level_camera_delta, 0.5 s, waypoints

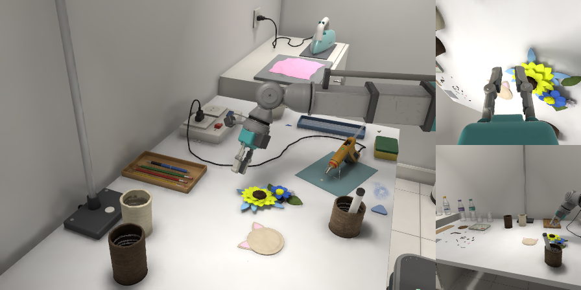R 65 535 838, -35 87 -35, 64 50 59, 18. Camera 612, 1 49 87, 100 -2 0

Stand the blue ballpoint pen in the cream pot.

R370511578564474508500
